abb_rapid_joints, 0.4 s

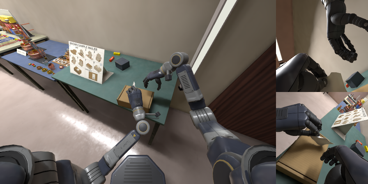R joints 21 57 -37 81 61 -99 -35, 536 -95 942, -2 -5 -100, 35 93 -5, 65, tips 15 7 124, 21 87 125, 4 87 126, -13 87 121, -27 88 110. L joints -53 7 3 95 -100 -63 76, 507 26 943, 86 32 -39, -41 -1 -91, 0, tips 15 -42 123, 20 -52 126, 4 -53 125, -13 -46 121, -27 -49 109. Torso joints 523. Base. Head 0 49. Camera 111 -1 1381, 66 0 -75, 0 -100 0
T_ROB_R: MoveAbsJ [20.8,57.5,-36.6,80.9,61.0,-98.7,-34.7], vmax, fine, tool0;
T_ROB_R: g_MoveTo 65.0;
T_ROB_R: Set_thumb [14.8,6.7,124.2];
T_ROB_R: Set_index [20.8,86.6,125.1];
T_ROB_R: Set_middle [4.3,86.9,125.5];
T_ROB_R: Set_ring [-12.7,87.1,121.1];
T_ROB_R: Set_little [-27.2,88.0,109.6];
T_ROB_L: MoveAbsJ [-52.8,6.8,2.8,95.0,-100.0,-63.4,76.3], vmax, fine, tool0;
T_ROB_L: g_MoveTo 0.0;
T_ROB_L: Set_thumb [15.3,-41.6,123.2];
T_ROB_L: Set_index [20.1,-51.8,125.5];
T_ROB_L: Set_middle [4.1,-53.1,124.6];
T_ROB_L: Set_ring [-12.6,-45.9,120.5];
T_ROB_L: Set_little [-27.3,-49.3,108.7];
Set_torso [522.8];
Set_base [0.0,0.0,0.0];
Set_head [0.0,48.7];

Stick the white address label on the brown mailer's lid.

T_ROB_R: g_MoveTo 65.1;
T_ROB_R: Set_thumb [14.9,7.5,123.9];
T_ROB_R: Set_index [20.7,86.1,125.9];
T_ROB_R: Set_middle [4.4,87.1,125.6];
T_ROB_R: Set_little [-27.2,90.1,109.2];
T_ROB_L: MoveAbsJ [-52.5,7.2,2.4,98.8,-98.2,-58.9,58.4], vmax, fine, tool0;
T_ROB_L: Set_thumb [16.9,-55.9,117.4];
T_ROB_L: Set_index [19.6,-41.9,121.4];
T_ROB_L: Set_middle [4.3,-49.8,123.1];
T_ROB_L: Set_ring [-12.4,-45.9,120.3];
Set_base [0.2,0.2,0.0];
Set_head [-0.2,48.7];
